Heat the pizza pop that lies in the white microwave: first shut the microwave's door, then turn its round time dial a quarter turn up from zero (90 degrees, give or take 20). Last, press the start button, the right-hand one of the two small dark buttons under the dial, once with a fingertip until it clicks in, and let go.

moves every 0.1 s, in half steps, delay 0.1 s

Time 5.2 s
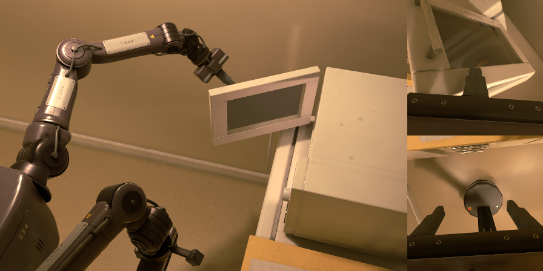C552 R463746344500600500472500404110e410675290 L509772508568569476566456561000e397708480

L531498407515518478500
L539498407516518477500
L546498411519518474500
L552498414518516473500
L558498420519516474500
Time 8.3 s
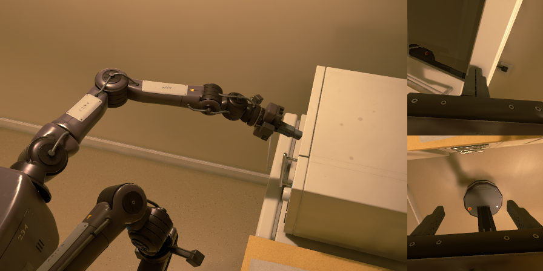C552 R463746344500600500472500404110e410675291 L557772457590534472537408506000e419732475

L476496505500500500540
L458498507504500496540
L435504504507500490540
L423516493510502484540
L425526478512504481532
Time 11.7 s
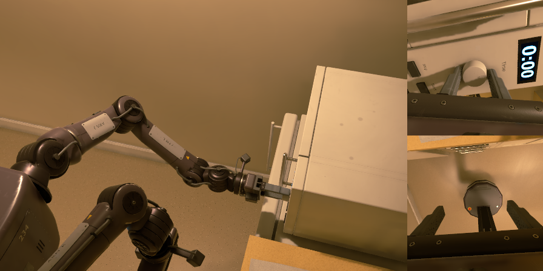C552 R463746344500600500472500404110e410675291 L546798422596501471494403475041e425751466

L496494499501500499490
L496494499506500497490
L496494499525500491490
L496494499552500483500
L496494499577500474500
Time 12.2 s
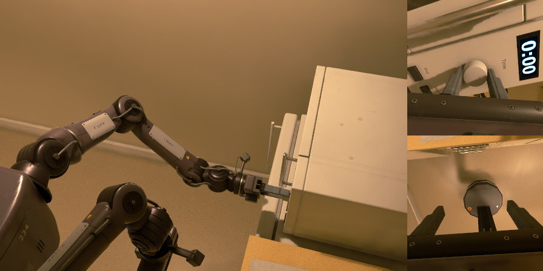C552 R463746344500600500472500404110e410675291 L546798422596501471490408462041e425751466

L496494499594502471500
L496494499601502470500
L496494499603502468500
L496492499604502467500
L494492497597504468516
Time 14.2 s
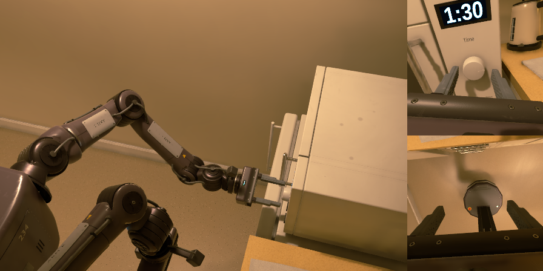C552 R463746344500600500472500404110e410675291 L540799423596503472472524407056e426746467

L455554501493498521460
L473570491491498524466
L493578485491496527500
L512574479491496527500
L526564475489496526500
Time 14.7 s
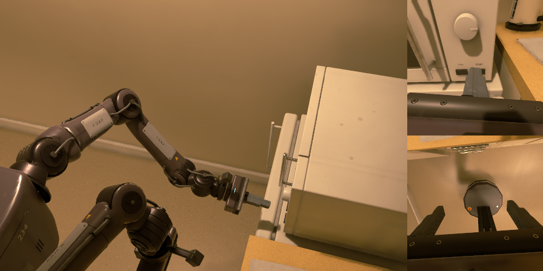C552 R463746344500600500472500404110e410675291 L533817422594522473470510405000e424746469

L536544477491498521500
L539526479495498517500
L534510485
L524500490500500503500
L514496494
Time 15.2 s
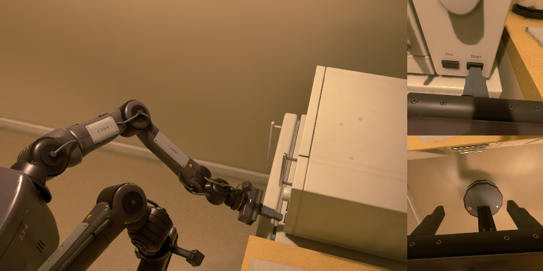C552 R463746344500600500472500404110e410675291 L543826417590534473472500404000e430751462

L510496496
hold
hold
L506496497
hold
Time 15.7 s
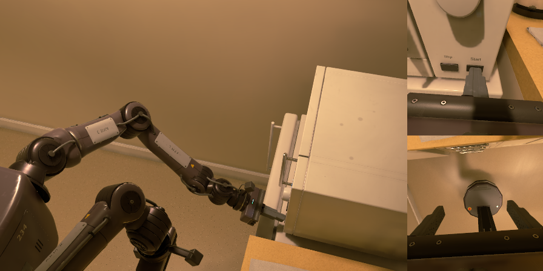C552 R463746344500600500472500404110e410675291 L544826417590535473471500404000e431752461

hold
hold
hold
hold
L496496499
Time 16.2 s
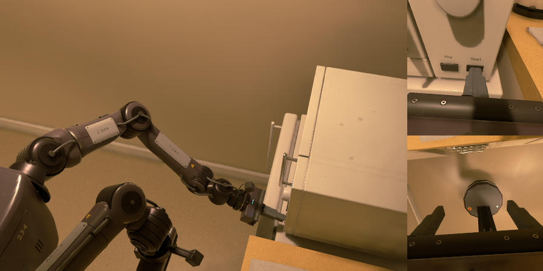C552 R463746344500600500472500404110e410675291 L544826417590535473471500404000e431752461

L483494503500500500540
L456488511500500500540
L432480518501500499540
L417468523501500499540
L413460525499500499540
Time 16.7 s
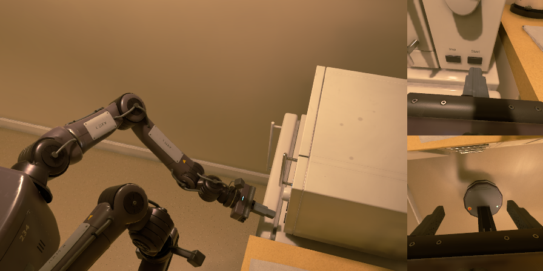C552 R464746344500600500472500404110e410675291 L534824419590535473471501404006e426748466

R497498497 L417458523499500499540
L425460520500500500540
L445470514500500500540
R497500497 L465480508500500500540
L482490502500500500539
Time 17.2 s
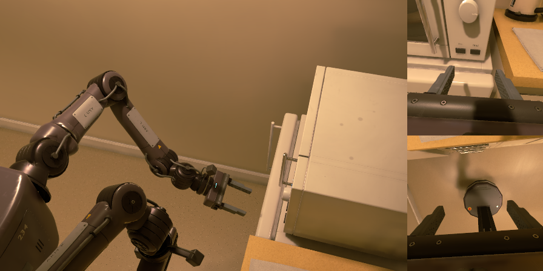C552 R463746344500600500472500404110e410675291 L516814425590534474472500404078e415735476

hold
hold
hold
hold
hold
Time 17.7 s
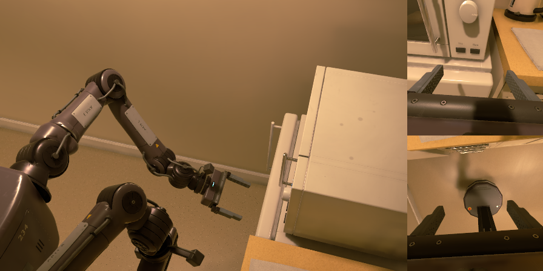C552 R463746344500600500472500404110e410675291 L514814425590535474472500404109e413733477

hold
hold
hold
hold
hold
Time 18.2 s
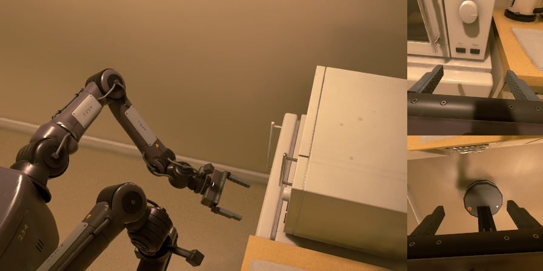C552 R463746344500600500472500404110e410675291 L514813425590534474472500404109e413733477

hold
hold
hold
hold
hold
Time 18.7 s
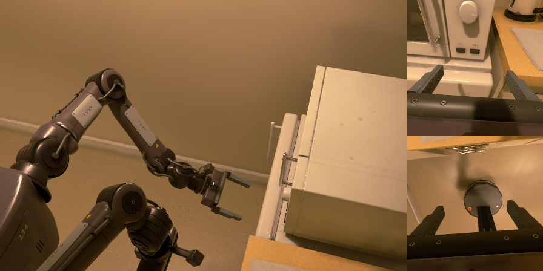C552 R463746344500600500472500404110e410675291 L514813425590534474472500404109e413733477

hold
hold
hold
hold
hold
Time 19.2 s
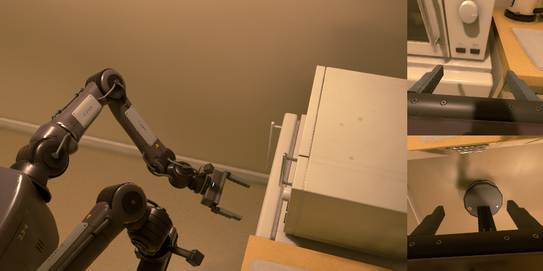C552 R463746344500600500472500404110e410675291 L514813425590534474472500404109e413733477

hold
hold
hold
hold
hold
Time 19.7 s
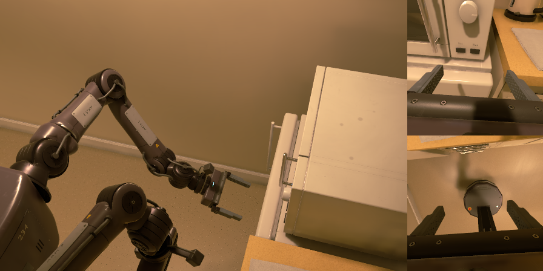C552 R463746344500600500472500404110e410675291 L514813425590534474472500404109e413733477

hold
hold
hold
hold
hold
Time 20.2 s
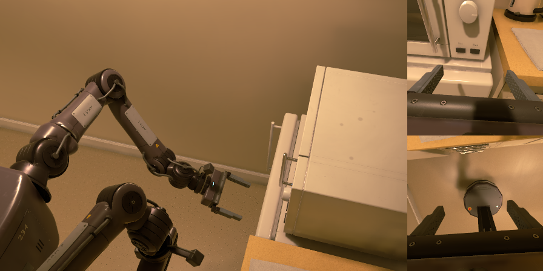C552 R463746344500600500472500404110e410675291 L514813425590534474472500404109e413733477

done
